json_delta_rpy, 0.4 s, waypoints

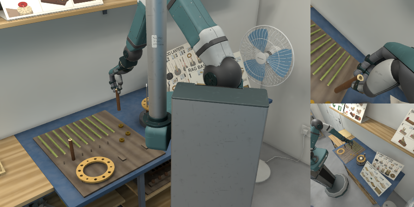R 379 463 1119, 0 1 -100, 60 80 0, 7, tips 15 35 124, 23 57 125, 6 56 125. Base. Camera -846 -12 1764, 85 21 -48, 23 -97 -2

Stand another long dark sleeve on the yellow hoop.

{"arm": {"position": {"x": 68.6, "y": -49.4, "z": 61.0}, "rotation": {"roll": -0.5, "pitch": 0.1, "yaw": -8.4}, "grip": 0.00, "thumb": {"thumb_x": 1.1, "thumb_y": 8.2, "thumb_z": -2.2}, "index": {"index_x": -0.9, "index_y": -4.2, "index_z": -1.0}, "middle": {"middle_x": -0.1, "middle_y": -3.4, "middle_z": -1.7}}}
